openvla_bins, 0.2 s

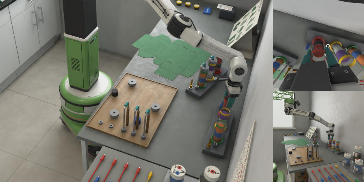R 475 55 1800, -6 75 66, 6 66 -75, 46. Base. Camera 2121, 6 -76 -65

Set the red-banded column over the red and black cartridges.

128 128 129 123 194 185 111 128 128 128
